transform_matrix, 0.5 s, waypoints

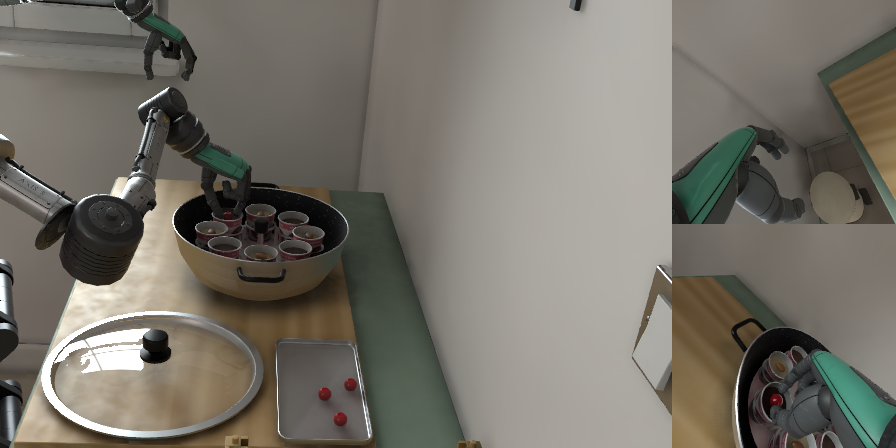R 518 -88 112, 7 -1 -100, 99 -11 7, 10, tips 15 29 124, 15 63 126, 7 44 69, -10 41 61, -22 40 55. L 504 416 214, 0 0 -100, -100 1 0, 62, tips 15 -8 125, 24 -86 126, 7 -85 125, -10 -41 66, -21 -39 59. Base. Camera 147 -1441 744, 36 83 -42, 93 -35 9
right matrix: 0.110 0.992 0.066 0.518 0.994 -0.110 -0.009 -0.088 -0.002 0.066 -0.998 0.112; gripper: 0.010; thumb: 0.015 0.029 0.124; index: 0.015 0.063 0.126; middle: 0.007 0.044 0.069; ring: -0.010 0.041 0.061; little: -0.022 0.040 0.055
left matrix: -0.007 -1.000 -0.001 0.504 -1.000 0.007 0.000 0.416 0.000 0.001 -1.000 0.214; gripper: 0.062; thumb: 0.015 -0.008 0.125; index: 0.024 -0.086 0.126; middle: 0.007 -0.085 0.125; ring: -0.010 -0.041 0.066; little: -0.021 -0.039 0.059
base: 0.000 0.000 0.000

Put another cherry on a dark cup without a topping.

right matrix: 0.110 0.992 0.065 0.520 0.994 -0.110 -0.009 -0.098 -0.002 0.066 -0.998 0.135; gripper: 0.014; thumb: 0.015 0.026 0.124; index: 0.015 0.068 0.126; middle: 0.007 0.043 0.074; ring: -0.010 0.041 0.065; little: -0.021 0.039 0.059
left matrix: -0.007 -1.000 -0.001 0.504 -1.000 0.007 0.000 0.415 0.000 0.001 -1.000 0.215; thumb: 0.015 -0.009 0.125; middle: 0.007 -0.084 0.126; ring: -0.010 -0.041 0.065; little: -0.022 -0.039 0.059
